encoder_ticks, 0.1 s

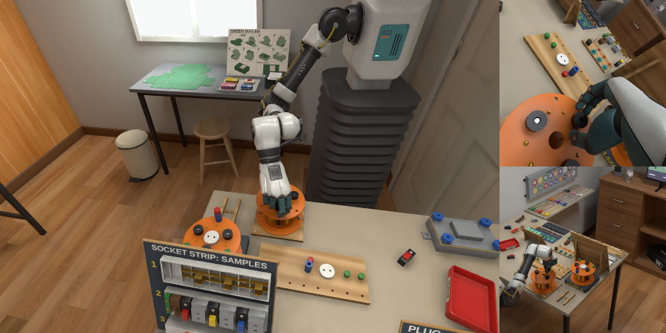R joints 11 34 106 41 -77 -7, 486 -360 112, -1 -1 -100, 96 29 -1, 32, tips 15 23 124, 24 70 125, 6 70 126, -10 41 64, -21 39 58. Torso joints 387. Base. Camera 978 -398 685, -76 -6 -65, -5 100 -4
2176,2440,3254,2514,1171,1972,32,15,23,124,24,70,125,6,70,126,-10,41,64,-21,39,58,387,0,0,2048

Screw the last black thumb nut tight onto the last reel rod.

2247,2483,3154,2746,1111,1656,32,15,23,124,24,69,125,6,70,126,-10,41,65,-21,39,59,387,0,0,2048
